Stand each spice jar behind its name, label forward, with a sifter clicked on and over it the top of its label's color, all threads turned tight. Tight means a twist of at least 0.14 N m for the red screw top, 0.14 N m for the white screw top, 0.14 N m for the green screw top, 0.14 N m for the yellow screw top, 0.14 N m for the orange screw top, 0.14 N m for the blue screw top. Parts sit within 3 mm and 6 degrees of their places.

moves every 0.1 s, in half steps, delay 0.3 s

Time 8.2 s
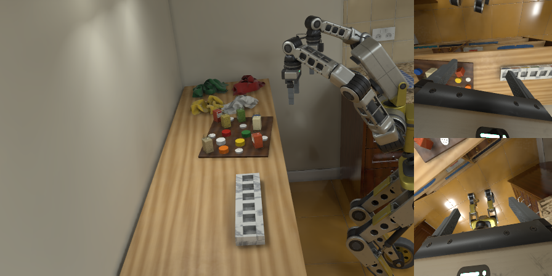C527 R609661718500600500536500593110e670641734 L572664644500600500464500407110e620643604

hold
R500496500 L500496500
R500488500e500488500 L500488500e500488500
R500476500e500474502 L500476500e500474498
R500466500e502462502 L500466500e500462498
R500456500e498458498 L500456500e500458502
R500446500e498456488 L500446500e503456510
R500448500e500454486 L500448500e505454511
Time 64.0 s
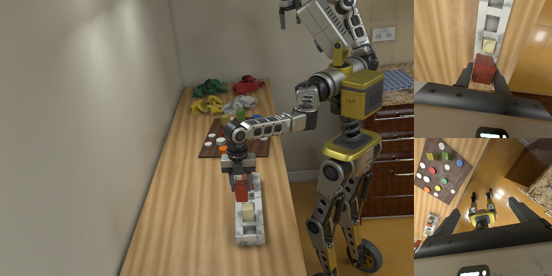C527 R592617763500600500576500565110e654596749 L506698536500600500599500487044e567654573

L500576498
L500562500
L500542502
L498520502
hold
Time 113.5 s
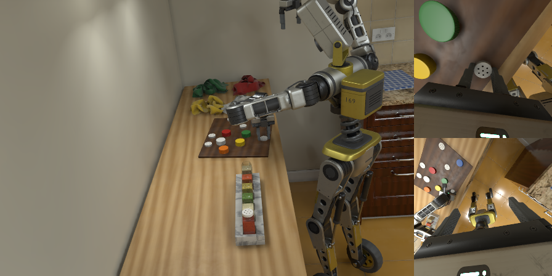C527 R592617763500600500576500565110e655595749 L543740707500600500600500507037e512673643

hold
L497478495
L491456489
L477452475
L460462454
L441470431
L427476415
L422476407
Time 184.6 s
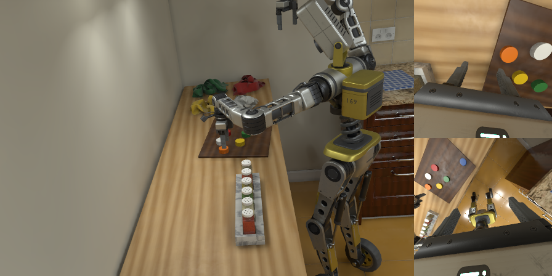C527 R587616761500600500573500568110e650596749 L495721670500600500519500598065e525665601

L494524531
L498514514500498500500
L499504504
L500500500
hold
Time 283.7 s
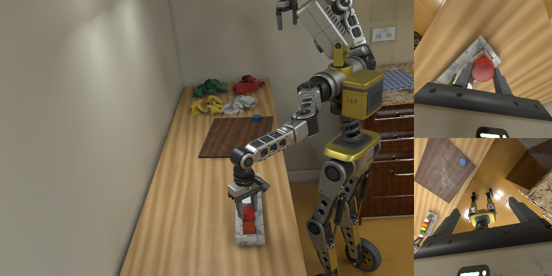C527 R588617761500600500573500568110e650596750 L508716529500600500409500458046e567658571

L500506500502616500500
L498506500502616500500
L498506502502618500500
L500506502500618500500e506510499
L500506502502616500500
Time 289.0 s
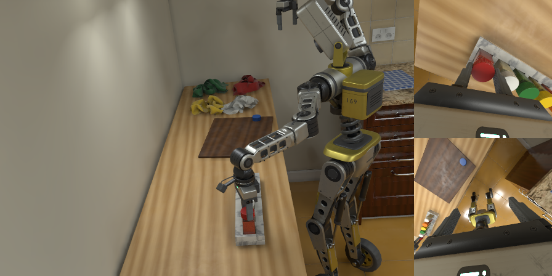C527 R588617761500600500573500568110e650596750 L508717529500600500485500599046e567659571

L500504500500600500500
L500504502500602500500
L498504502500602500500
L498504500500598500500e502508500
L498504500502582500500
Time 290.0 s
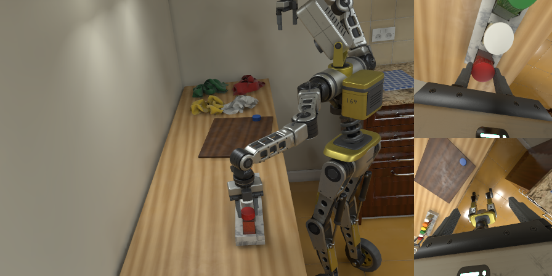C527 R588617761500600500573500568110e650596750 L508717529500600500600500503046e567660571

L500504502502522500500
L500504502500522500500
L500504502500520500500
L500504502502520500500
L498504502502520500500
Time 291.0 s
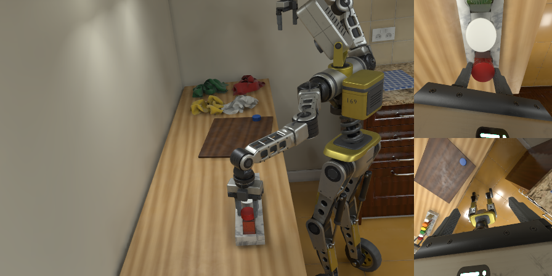C527 R588617761500600500573500568110e650596750 L508717529500600499593500464046e567660571

hold
hold
L500500498500500500510
hold
hold
hold
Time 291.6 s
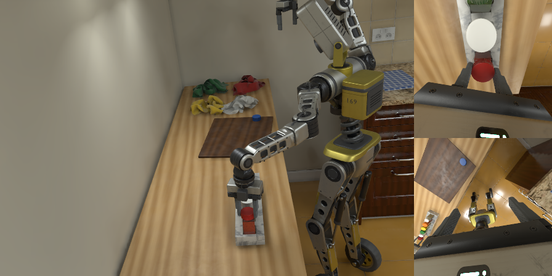C527 R587617761500600500573500568110e650596750 L508717529500600499594500466046e567660571

L500496502
L499474504
L499454510500498500509
L498456530500496500500
L495468554500492500500
L493484582502486500500e537492493
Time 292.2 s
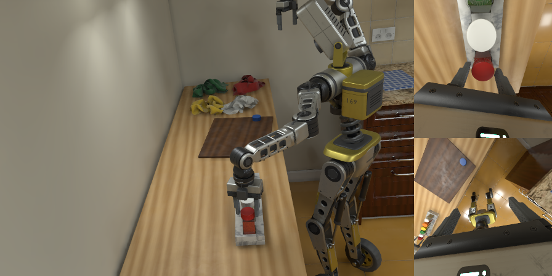C527 R587617761500600500573500568110e650596750 L508715529500600499594500466056e568658571

L490494606502482500500e537496495
L490500622500480500500e529498496
L493500628500480500500e521498497
L494500630502478500500
L496502631502478500500
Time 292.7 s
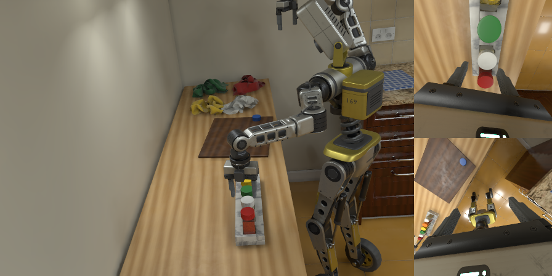C527 R588617761500600500573500568110e650596749 L507708546500600500597500475065e575654569

L496502633502478500500
L498502633502478500500e473502504
L500502631502478500500
L503500630502478500500
L504500632502478500500
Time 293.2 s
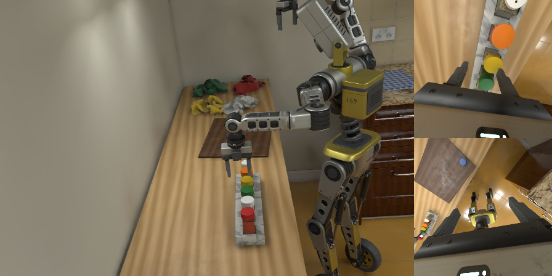C527 R587617761500600500573500568110e651595750 L506708581500600499600500495065e577652569

L506502632502478500500e433506519
L509504630500478500500e422514526
L511504629500478500500
L513510627502478500500
L515516627502478500500
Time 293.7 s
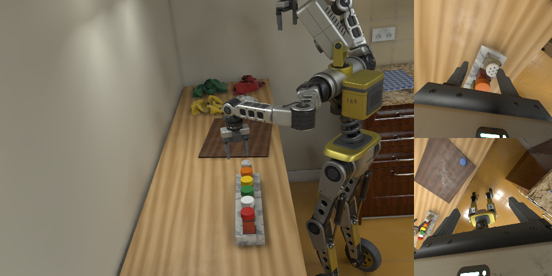C527 R588617761500600500573500568110e650596750 L507708617500600499599501515065e563653572

L517518627502478500500
L517518627502478500500
L519518626500478500500
L521518626500478500500
L525518627502478500500
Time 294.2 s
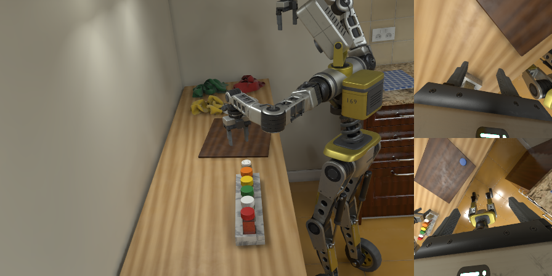C527 R587617761500600500573500568110e650596750 L510711652499600499594501535065e538658586

L527518627502478500500e442528617
L527518627500478500500e453524623
L527516627500480500500
L531518625502480500500
L534518624502478500500
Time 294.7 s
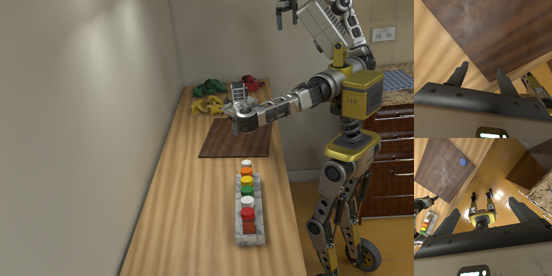C527 R587617761500600500573500568110e650596749 L517716686500600499585500553065e518667615

L536516624502478500500
L538518624502480500500
L538518624502480500500
L540518622502480500500
L540516621502480502500
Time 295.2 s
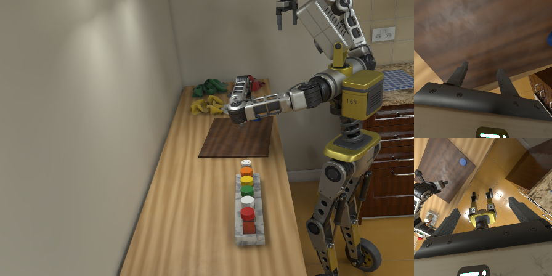C527 R587617761500600500573500568110e650596749 L525721721500600499572500569065e513673650

L539516614502480500500
L535516598502484500500
L528518578502488500500
L518520557502490500500
L511518536
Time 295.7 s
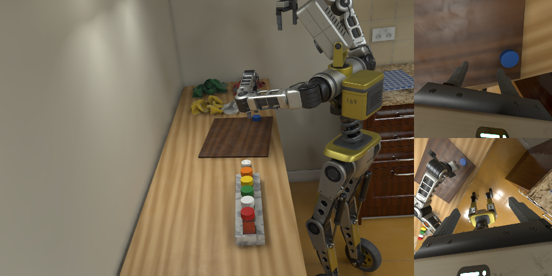C527 R587617761500600500573500568110e650596749 L536725753500600499558500581065e525675682

L504512515500498500500
L499504504
hold
hold
L498512502
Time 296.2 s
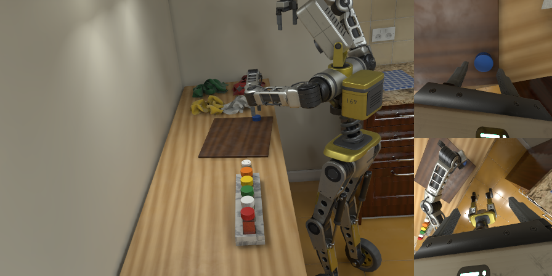C527 R587617761500600500573500568110e650596749 L541730767500600499552501586065e535676695

L498526502
L498532502
L500532502
L500526500
L500518500
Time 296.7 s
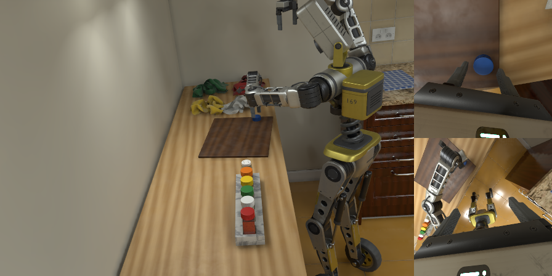C527 R587617761500600500573500568110e650596749 L541733767500600499552501586065e536677695

L500510500
L500506500
L500502500
hold
L500500500500500500460
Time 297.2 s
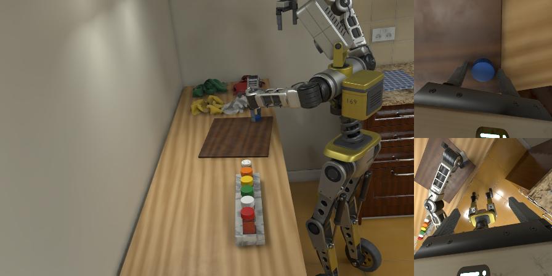C527 R587617761500600500573500568110e650596749 L541739767500600499552500586065e537680696

L500500500500500500460
L500500500500500500460
L500500500500500500490
L500500500500500500490
L500500500500500500490
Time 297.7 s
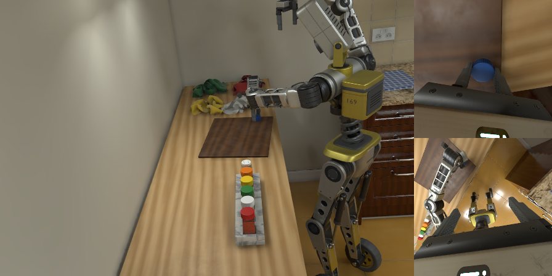C527 R587617761500600500573500568110e650596749 L541739767500600499552500586046e537680696

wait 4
L497476495502496500500
L492454487502490500500
L478454467500478500500
L463464445498464500500
L451472419500450500500
L443474399500438500500
L445476388498432498500
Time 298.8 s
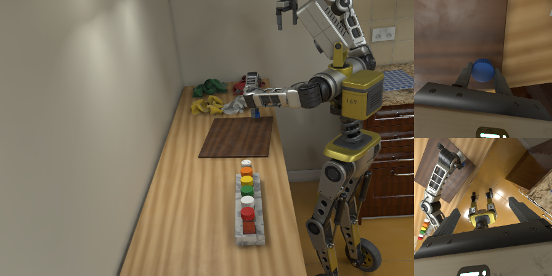C527 R588617761500600500573500568110e650596749 L539732764500600500544500590046e532677692

L447476382498432498500
L454476381498434500500
L458478379498434500500
L462478376498434500500
L467478374500434500500
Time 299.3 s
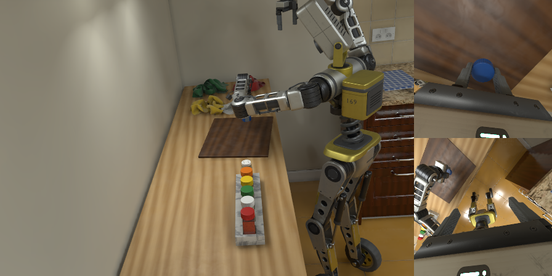C527 R587617761500600500573500568110e650596750 L524724737500600500489500599046e517677665

L473478373500436500500
L479478372498438498500
L483478373498440498500
L485478373498440498500
L489478371500440500500
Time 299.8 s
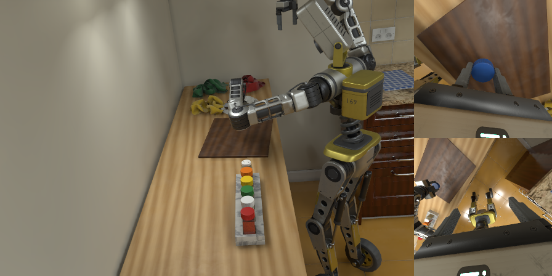C527 R587617761500600500573500568110e650596750 L515718703499600501434499575046e514674632

L493480370500442500500
L497480370500444500500
L499480373498444498500
L501480371498448498500e602448417
L503480371500450500500e611458428
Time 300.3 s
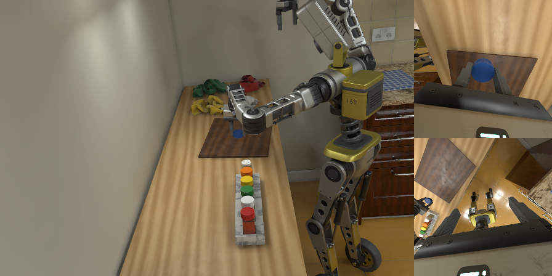C527 R587617761500600500573500568110e650596750 L511712668499600500404499528046e527663598

L507482372500450502500e615464441
L511486376498452500500e609472454
L511490392500456500500
L510496411500464500500
L509504435498474500500
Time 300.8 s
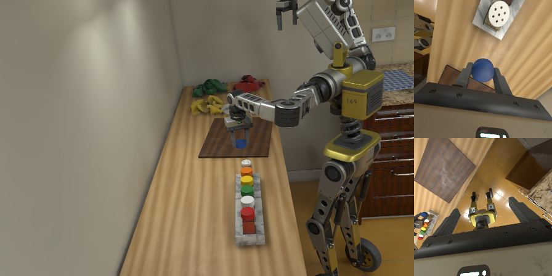C527 R587617761500600500573500568110e650596750 L512707633500600500402500479046e556650576

L506510458498482500500
L501508480
L499504494500498500500
hold
hold
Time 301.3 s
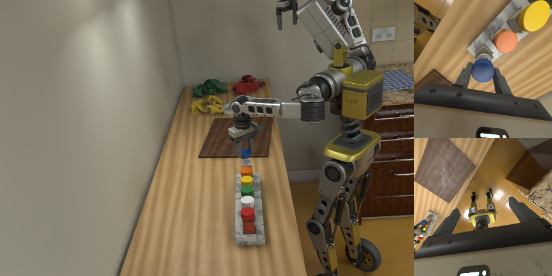C527 R588617761500600500573500568110e650596750 L515707612500600500413500450046e574646571

hold
L502504500
L502508502
L500510502
L500510500
L500510500
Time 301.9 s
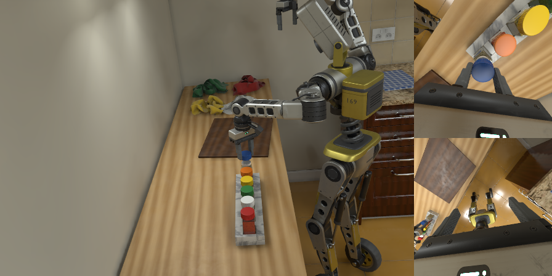C527 R587617761500600500573500568110e650596750 L515708611500600500414500449046e574646571

L500510500
L500512500
L500512500
L500510500
L500510500e496510499
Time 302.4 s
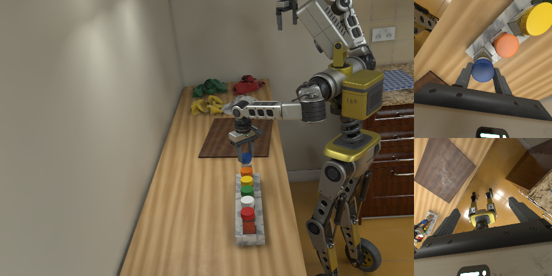C527 R587617761500600500573500568110e650596750 L515711611500600500414500449046e574646571

L500510500
L500510500
L500512500
L500512500
L500510500
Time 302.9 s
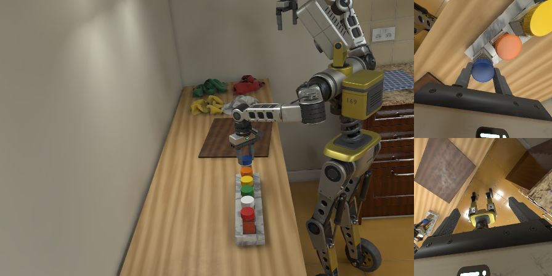C527 R587617761500600500573500568110e650596750 L515714611500600500414500449046e573647571

L500510500
L500510500
L500510500
L500500500
hold
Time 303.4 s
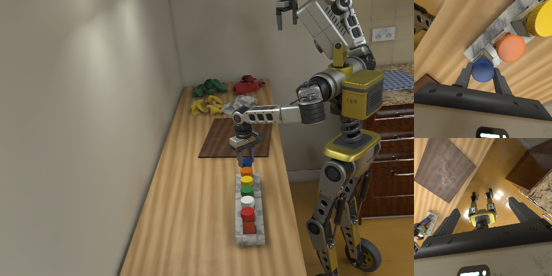C527 R588617761500600500573500568110e650596750 L515716611500600500414500449046e573647571

hold
hold
hold
hold
L500502500500526500500
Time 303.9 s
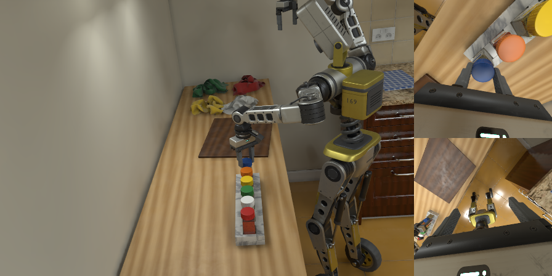C527 R588617761500600500573500568110e650596750 L515716611500600500414500449046e573647571

L500504500500558500500
L500506500500586500500e498506500
L500506500500604500500
L500506500500614500500e500510498
L502506502498616500500
L502506502498616500500e500508498
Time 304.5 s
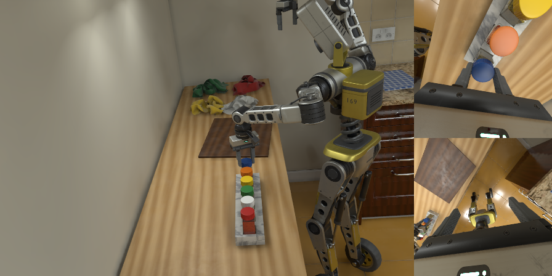C527 R588617761500600500573500568110e650596750 L515716611500600500401500485046e573647571

L502506500500616500500
L502506500500616498500e500510498
L502506500500616498500
L502506500500616498500e500510498
L502506500500616498500
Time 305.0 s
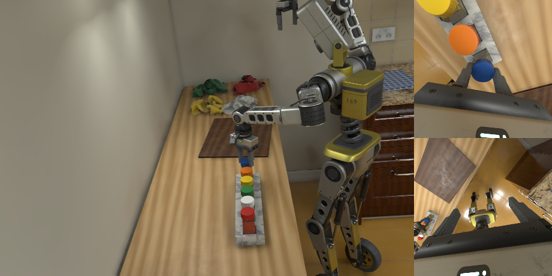C527 R588617761500600500573500568110e650596750 L515716611499600500439500579046e573649571

L502506500500616498500
L502506500500616498500e498508500
L502506500500616498500
L502504500500616498500e498508500
L502504500500616498500
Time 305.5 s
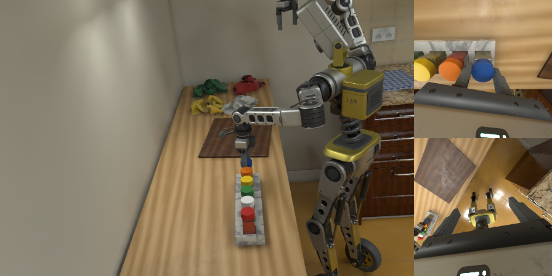C527 R588617761500600500573500568110e650596750 L514717611499600500541501591046e573650570

L502504498500616498500e502506498
L502504498500616498500
L502504498500616498500e502506498
L502504500500616498500
L502504500500616498500e498506500
